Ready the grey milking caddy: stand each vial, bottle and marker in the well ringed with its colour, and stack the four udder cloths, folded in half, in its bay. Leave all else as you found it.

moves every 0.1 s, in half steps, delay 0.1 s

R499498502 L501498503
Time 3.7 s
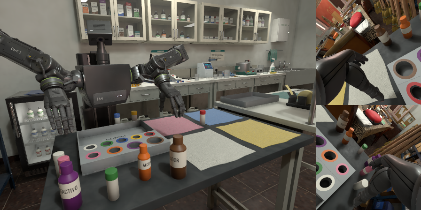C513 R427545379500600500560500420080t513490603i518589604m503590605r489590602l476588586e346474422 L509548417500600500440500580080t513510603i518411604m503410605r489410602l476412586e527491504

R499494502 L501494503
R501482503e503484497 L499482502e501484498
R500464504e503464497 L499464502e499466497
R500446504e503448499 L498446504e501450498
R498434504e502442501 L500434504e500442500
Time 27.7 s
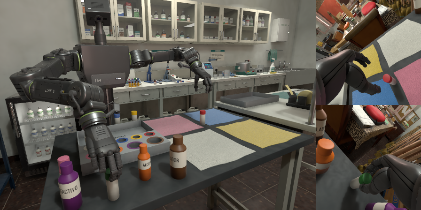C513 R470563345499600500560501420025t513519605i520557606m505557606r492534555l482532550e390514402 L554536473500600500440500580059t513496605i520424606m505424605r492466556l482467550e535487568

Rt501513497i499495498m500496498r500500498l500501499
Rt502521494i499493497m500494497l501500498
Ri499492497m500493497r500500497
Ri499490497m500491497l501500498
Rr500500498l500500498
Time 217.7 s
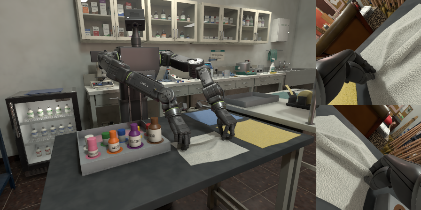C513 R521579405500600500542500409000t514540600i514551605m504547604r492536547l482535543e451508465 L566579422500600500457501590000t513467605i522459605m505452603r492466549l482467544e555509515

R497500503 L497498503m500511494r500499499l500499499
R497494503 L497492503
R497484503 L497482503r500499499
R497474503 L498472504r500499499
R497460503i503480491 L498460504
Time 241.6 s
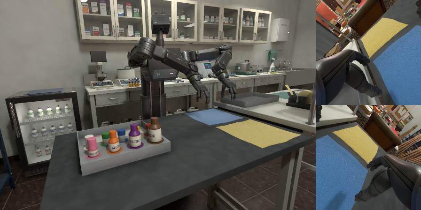C513 R561556496500600499544499410070t512497605i520581605m505581605r492534555l482533550e483481496 L604556517500600499456501590070t513502604i520420605m505419606r492466556l482467550e627484601

R488524497 L489524495
R488530497 L487530494
R486536496 L488536493
R487540494 L490542493500502500500
R489544495500502500500 L492544494
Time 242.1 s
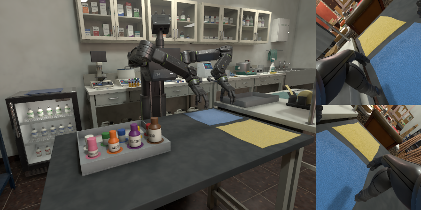C513 R559562495500600499544499410070t512497605i520581605m505581605r492534555l482533550e483485496 L603562516500600499456501590070t513502604i520420605m505419606r492466556l482467550e627487598

R491546496e503526499 L491546496
R492548499e508528501 L493546497e496524479
R494548499e508528501 L494546499e493520475
R496542500 L496540500
R497536501 L497538501
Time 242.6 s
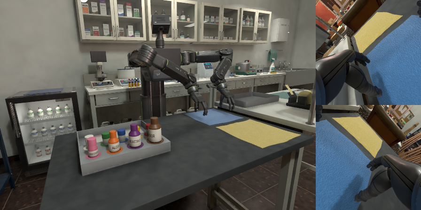C513 R558572494500600499543499410070t512497605i520581605m505581605r492534555l482533550e484491495 L601572515500600500457500590070t513502604i520420605m505419606r492466556l482467550e626492594

R497528501 L497530501
R497524503e500528500 L497524501
R497516501501502498500e490534498 L497516501
R497512501e488528497 L497510501
Re492522499
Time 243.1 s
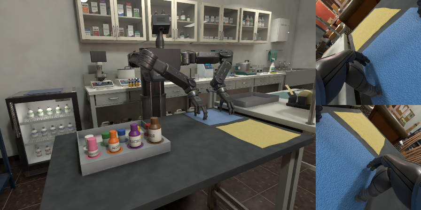C513 R558578495500600499543499410070t512497605i520581605m505581605r492534555l482533550e484496495 L602578515500600500457500590070t513502604i520420605m505419606r492466556l482467550e626495592

L497502501
hold
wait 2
R497500501 L497500501
R497502501 L497502501
R497506501 L497504501
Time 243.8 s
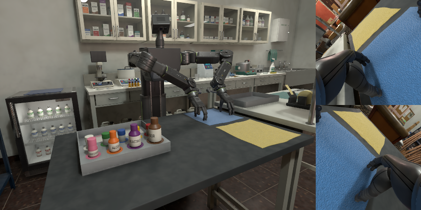C513 R557578495501600500542499409070t512497605i520581605m505581605r492534555l482533550e483499495 L602579515500600499457501590070t513502604i520420605m505419606r492466556l482467550e625495592

R497508501 L497506501
R497508501t501504500i500498500m500498500 L497508501
Rt501511501i499494501m500494500r500500498l501500498
Rt501517501i499491501m500490500
Rt501515501i500494500m500491500r500500497 Lm501501500
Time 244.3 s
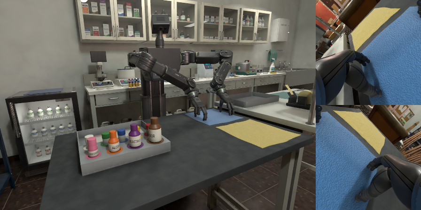C513 R557579495501600499542499409069t512498605i520578606m505581605r492534555l482533549e483499495 L601579515501600499457501590070t512502604i520420605m505419605r492466556l482467550e625496591

R498506499t501510501i500497500m500494500l500500498
Rt501506500i500499500m500497500r500500498
Rt501504500m500499500r500500498l500500498 L499506502500502500500
Rt501503500i500501500 Lm502501500
Rt501502500r500501499l500501499 Lt501499500m502501501
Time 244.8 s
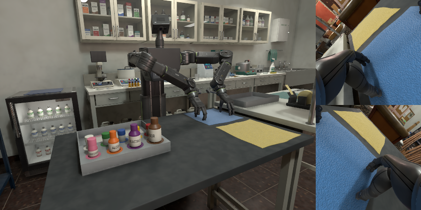C513 R557579495501600500542499409061t512501605i520574606m506575605r492533551l482533546e483499495 L601579515501600499457501590070t512502604i520420605m505419605r492466556l482467550e625496591

Rr500501500l500500501
Rt501502500r500501501
Rt501501500m500500501r500500502l500499502
hold
Rr500500502l500500502 Lt500499501
Rt501505500i500500499m500499500 Lt500495501i500502500m500503501
Rt501517500i500494499m500493499l501500500 Lt500494500i500505500m500505500
Rt502532497i499486499m499486498r500500498l500500498 Lt500496500
R498504499500500500500t503543491i499481498m499479496l501500498 L497504501t500495500i500505500
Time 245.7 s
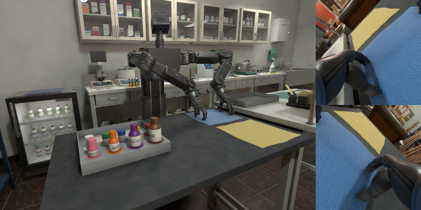C513 R557579495501600499542499409060t512501604i520573605m506575605r492534553l482533548e483500495 L601579515501600499458501591068t513502605i520422605m505419605r492466556l482467550e625496592

Rt504542489i499482497m499482496l500500498 Lt500493500i500505500
Rt504534485i499482495m500483495r500500498l501501498 L500506500i500505500m500506500
R497504501t502517492i499483495m500486497r500500498 Lt500493500i500505500
Rt501510495i499486496m500488497r499500498l500500498 Lt500497501i500505500m500506501
R497504503t501512495i499486496m499488497r499500498l500500498 Li500505500
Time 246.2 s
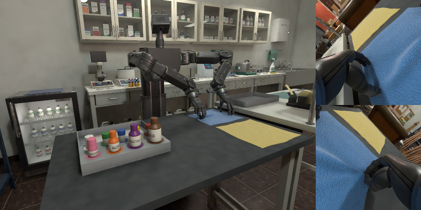C513 R558579494501600499542499409000t515542597i519552603m505551601r492534550l483534545e483500495 L601579514501600499458501591062t512499604i520428605m505421605r492466556l482467550e625496592

Rt501514493i498485495m499487495 Li500505500
Rt501516492i498484495m499486495r500501498l500501499 Lt500499500i500505500m500505500
Rt501517491i498483494m500486494 Lt501500500i500505500
R498500499500500500500t502519489i498482493m501485493r500501499 L499500502500500500500i500505500
Rt502520488i498481492m502486493r500501499 Li500505500m501500500
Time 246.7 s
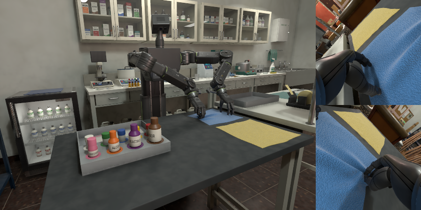C513 R557579494501600499542498409000t516541599i519551605m502547603r492535547l482534543e483500495 L601579514501600499458501591059t512500604i520434605m505422605r492466556l482467550e625496592

Ri498480491m501486492 Li500505500m500499500
Rt501521487m500485492 L497500501i500506500m500499500
Rt499521487i495480491m499492496r500501500 Li500506500
Rt500518489i491482492m500498500 Li500506500
Rt502509495i496490496m500498501 Li500507499
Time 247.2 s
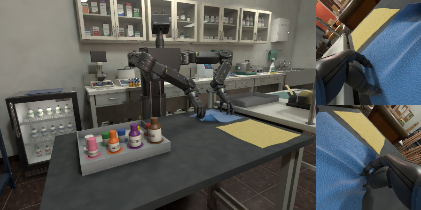C513 R557579494501600499543498410000t515552594i521540602m504533597r492536547l482535543e483500495 L602579514500600499458501591055t513500604i520440606m505423605r492466556l482467550e625496592

Rt503508495 Li499508499
Rt504508495i498489495 Lt499500500i499508499
Rt505509495i499489495m500500501
Ri499489494 Li500506500
Rt504509494m500499499 Li500506500
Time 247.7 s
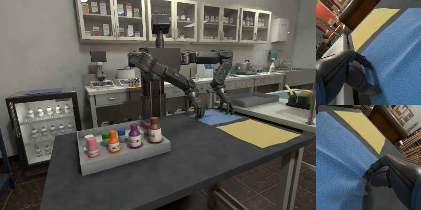C513 R558579494501600499543498410000t512554594i518539602m504531597r492536547l482535543e483500495 L602579514500600499458501591052t513500604i520447606m505423605r492466556l482467550e625496592

Rt504510493i497489494m499498498 Li500507499
Lt500496500i499504498m500502500
Rt504509494m500498499 Lt501480500i498510496m500510499r500500498l500500498
Lt502465495i497515493m500517497
Lt503459491i496517492m500520496r500500497l500500498
